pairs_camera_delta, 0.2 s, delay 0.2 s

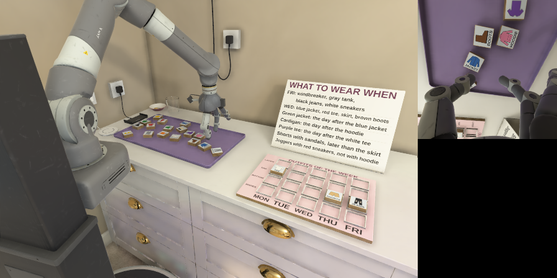R 14 -36 1081, 6 87 48, 42 -46 78, 50, tips 0 -38 176, 30 124 157, 0 36 178, -30 125 157. Base. Camera 533, -4 -89 -45

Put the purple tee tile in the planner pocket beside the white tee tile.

position x=-76 y=-26 z=+73 rotation rx=-0.3 ry=-2.2 rz=-0.8 grip=+1 index index_x=+0 index_y=+1 index_z=+0 middle middle_x=+0 middle_y=-1 middle_z=+0 ring ring_x=+0 ring_y=-1 ring_z=+0 | base forward=+0 left=+0 turn_left=+0.0
